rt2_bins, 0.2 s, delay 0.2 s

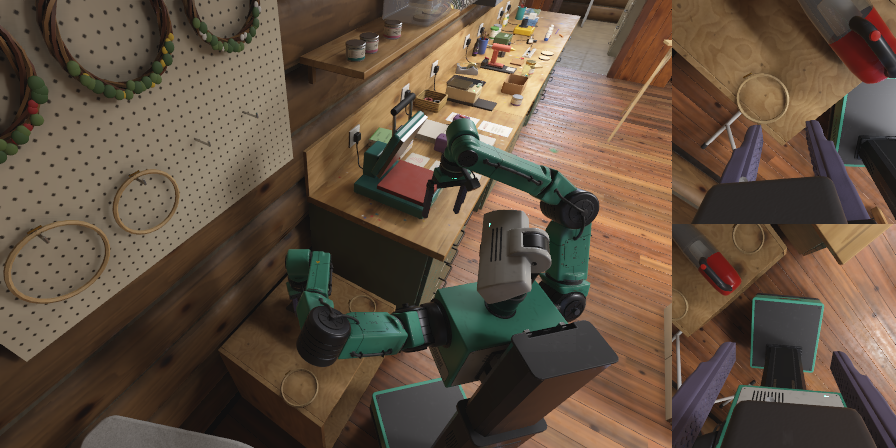R 329 36 675, 0 0 -100, 0 -100 0, 80. L 297 439 350, -6 0 -100, 12 -99 -1, 36. Camera -303 459 1320, 70 -14 -70, -20 -98 0

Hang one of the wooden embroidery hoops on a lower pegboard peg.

0 128 128 128 128 128 128 0 117 127 92 128 128 131 141
